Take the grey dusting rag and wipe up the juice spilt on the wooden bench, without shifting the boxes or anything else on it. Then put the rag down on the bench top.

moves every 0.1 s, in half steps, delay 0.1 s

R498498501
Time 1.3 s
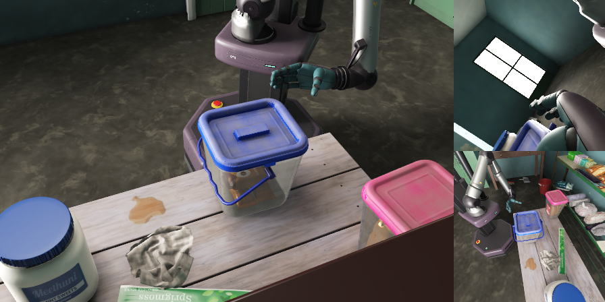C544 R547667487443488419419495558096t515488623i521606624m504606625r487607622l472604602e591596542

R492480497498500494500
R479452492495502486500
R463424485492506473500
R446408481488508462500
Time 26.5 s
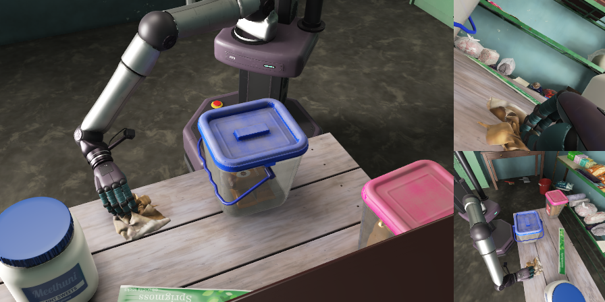C544 R441730439540580455531442425000t517551621i522562627m504557625r488552622l472554609e460639506

R562498595i498486495e507442505
R592498579e517440496
R615500546t501512494i499484494e529444485
R621498514t501515492i499482493m501494497e537456476
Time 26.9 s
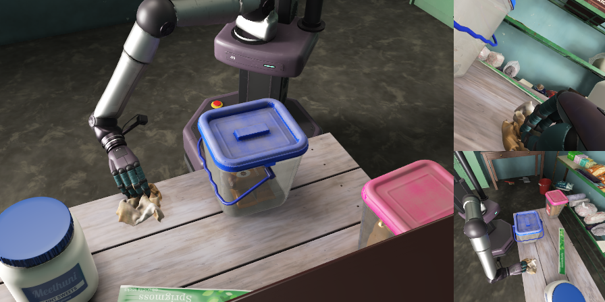C544 R453730452539580454531442425000t516551621i522561627m503557625r488551622l472554609e461629506

R611500475t502519490i498480492m501493496
R589498444t502522488i498479491m501492496
R552500417t502520489i498480492
R515496402t501512494i499484494m501495498
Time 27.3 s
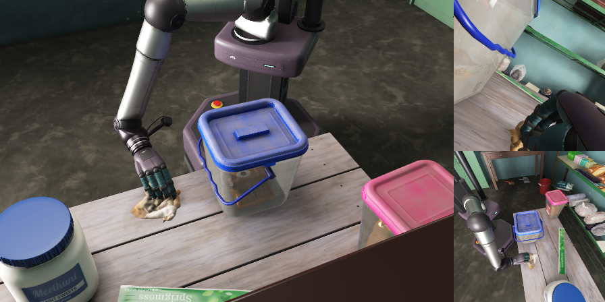C544 R468730445540580455531442425000t516551621i521561627m503557625r488551622l472554609e468625501

R477492401t500508496i499486495m501496498
R451480410e505528488
R452456430e508508491
R465428448t500508497
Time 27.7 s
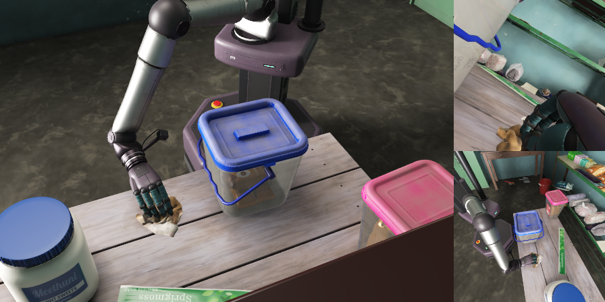C544 R463728430540580455531442425000t516550621i521561627m504557625r488551622l472554609e469629498

R486406454
R499398448497502500500
R510410433
R518430418
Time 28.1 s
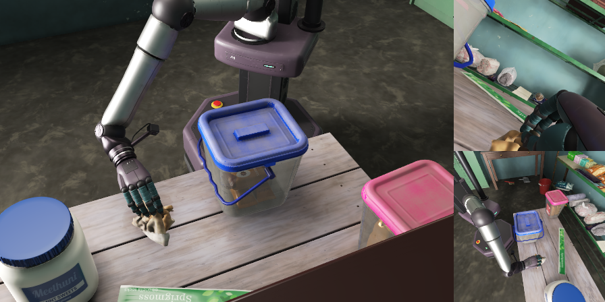C544 R461713422540580454531442425000t516551621i521562627m504557625r488551622l472554609e473621498

R520456411499500498500
R520478413e522526473
R516494433e514532477
R510502454497500500500e511530482
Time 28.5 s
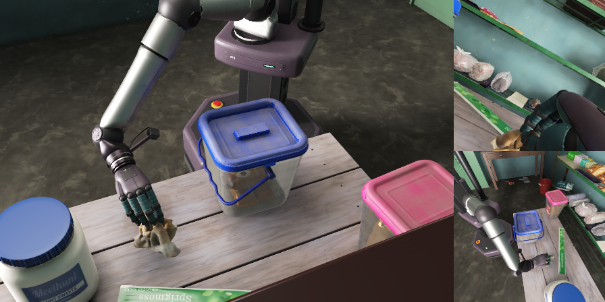C544 R464708408540579454531441425000t516551621i521562627m504557625r488551622l472554609e476623495

R506502476
hold
hold
hold
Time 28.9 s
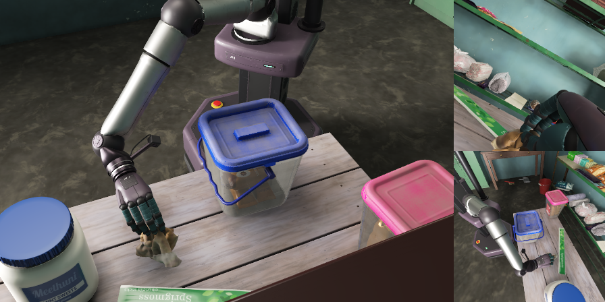C544 R465708405541579454531440426000t516551621i521562627m504557625r488551622l472554609e477625494

hold
hold
hold
hold
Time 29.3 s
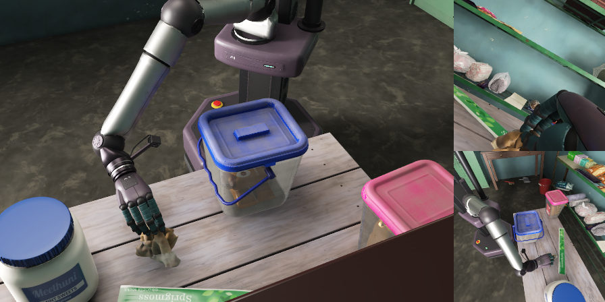C544 R465708405540579453531440426000t516551621i521562627m504557625r488551622l472554609e477625494

hold
hold
hold
hold
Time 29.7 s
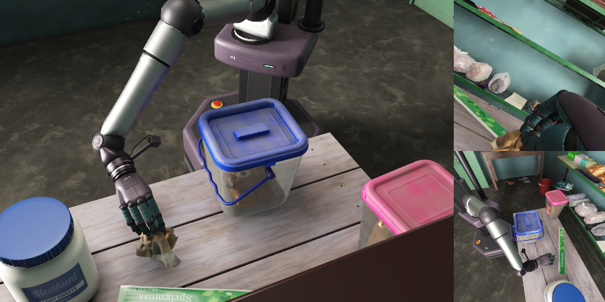C544 R465708405540579453531440426000t516551621i521562627m504557625r488551622l472554609e477625494

R500500500
R500506503
R500518503
R500538506
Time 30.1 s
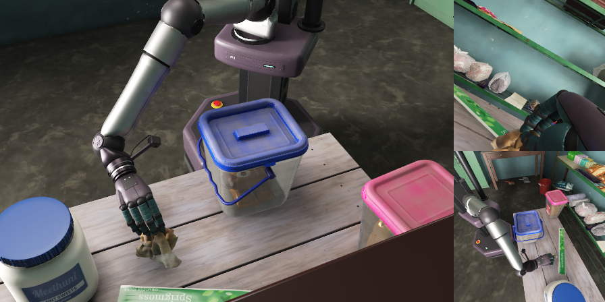C544 R465709405541579454531440426000t516551621i521562627m504557625r488551622l472554609e477626494

R499556508
R499572511
R499576511
R501572510
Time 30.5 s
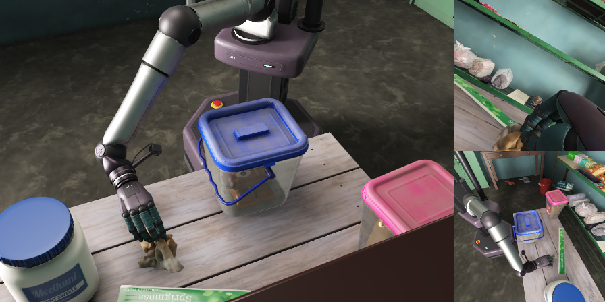C544 R465720406541579454531440426000t516551621i521562627m504557625r488551622l472554609e475634493

R501560507
R501544504
R500528503
hold
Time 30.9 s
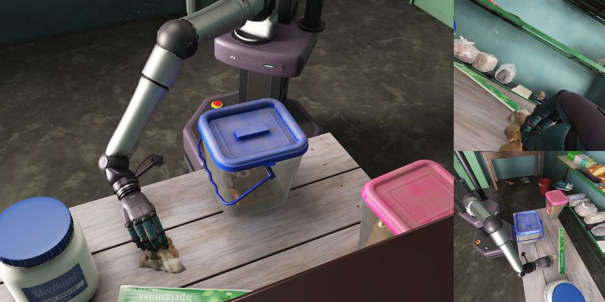C544 R465728407541579453531440426000t516551621i521562627m504557625r488551622l472554609e473641493

R500506503
hold
hold
hold
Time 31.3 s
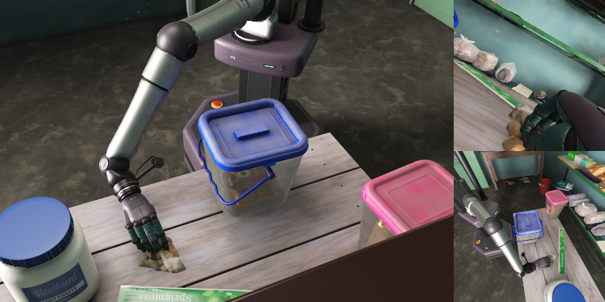C544 R465729407540579453531440426000t516551621i521562627m504557625r488551622l472554609e473641493

hold
hold
R500498500t500503499i499488497m501497499r500502500l500501500
Rt499493502i500492498m500499500r500504500l500504500
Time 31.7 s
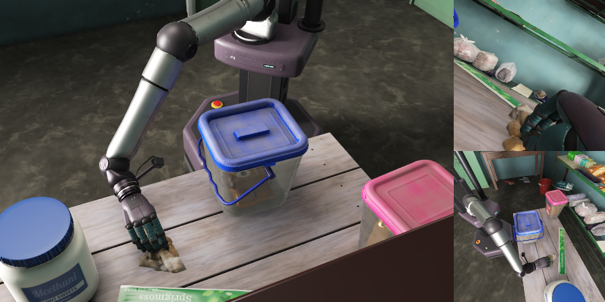C544 R465729407540579453531440426000t516551621i521562627m504557625r488552622l472554609e473641493

Rt499487503i500495499m501500500r500506500l500505500
Rt499486503l500505500
Rt499488502i499498499
Rt499488501i500503499m500503500r500504500l500504500
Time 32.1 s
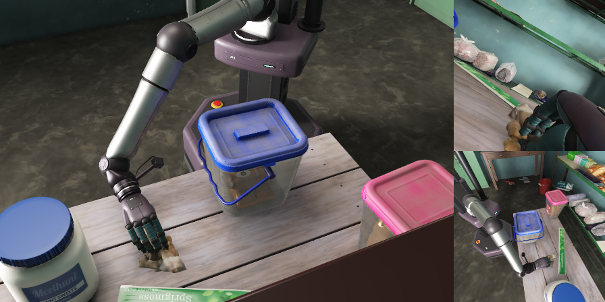C544 R465729407540579453531440426004t515538624i521557626m505557625r488557622l473559609e473641493

R501496502t499490500
R501494502t499487500i500506500m499505500r500505500l500505500
R500494503t499488500m499505500r500504500
R500492503t499486500i500506500m500506500r500506500l500506500
